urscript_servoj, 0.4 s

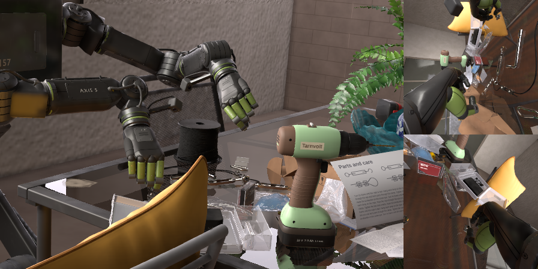R joints 71 10 -84 81 32 -96 99, 552 -25 15, 5 -1 -100, 86 -50 5, 4, tips 17 33 106, 18 61 108, 6 43 74, -10 40 66, -21 39 60. L joints 55 47 -45 94 59 -56 -38, 610 250 119, 56 24 -80, -47 88 -6, 13, tips 17 -27 106, 17 -67 107, 7 -43 74, -10 -40 66, -21 -40 59. Torso joints 267. Camera 1436 -1062 481, -57 78 -24, 80 60 7
servoj([1.2348, 0.1720, -1.4578, 1.4174, 0.5577, -1.6736, 1.7193]) # right
rq_move(245) # right
set_thumb([0.017, 0.033, 0.106]) # right
set_index([0.018, 0.061, 0.108]) # right
set_middle([0.006, 0.043, 0.074]) # right
set_ring([-0.010, 0.040, 0.066]) # right
set_little([-0.021, 0.039, 0.060]) # right
servoj([0.9633, 0.8251, -0.7937, 1.6412, 1.0296, -0.9757, -0.6714]) # left
rq_move(220) # left
set_thumb([0.017, -0.027, 0.106]) # left
set_index([0.017, -0.067, 0.107]) # left
set_middle([0.007, -0.043, 0.074]) # left
set_ring([-0.010, -0.040, 0.066]) # left
set_little([-0.021, -0.040, 0.059]) # left
set_torso([0.267])

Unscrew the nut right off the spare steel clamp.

servoj([1.2663, -0.0897, -1.4564, 0.9682, 0.6826, -1.9248, 2.1475]) # right
rq_move(244) # right
set_thumb([0.018, 0.032, 0.106]) # right
set_index([0.018, 0.060, 0.108]) # right
set_middle([0.006, 0.044, 0.074]) # right
servoj([0.9640, 0.8244, -0.7940, 1.6432, 1.0277, -0.9771, -0.6692]) # left
rq_move(219) # left
set_index([0.017, -0.068, 0.108]) # left
set_middle([0.007, -0.044, 0.073]) # left
set_ring([-0.010, -0.041, 0.065]) # left
set_little([-0.022, -0.040, 0.058]) # left
